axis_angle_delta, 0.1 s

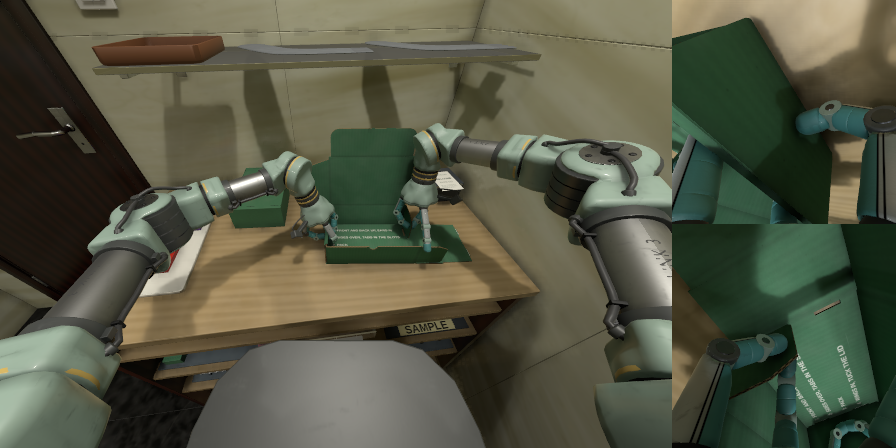R 592 -227 51, -11 2 -99, -55 83 8, 69, tips 0 -5 143, 98 56 126, -7 7 138. L 577 7 22, 0 -36 -93, 2 93 -36, 5, tips 0 20 127, 7 -3 132, -3 -2 133. Base. Head 0 43. Camera 113 -11 517, 73 1 -69, 0 -100 -1

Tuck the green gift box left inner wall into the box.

right position: -0.2 0.6 0.1; rotation: -0.75 -0.66 0.04 0.5; gripper: 5.5; thumb: 0.0 0.7 -0.4; index: -0.1 0.0 0.1; middle: 0.7 -0.8 -0.6
left position: -0.3 0.7 -0.2; rotation: -0.96 -0.03 -0.27 1.6; gripper: 1.5; thumb: 0.0 -1.0 -0.3; index: -2.1 1.0 -2.0; middle: 2.1 1.2 -2.2
base: -1.6 4.8 -0.7
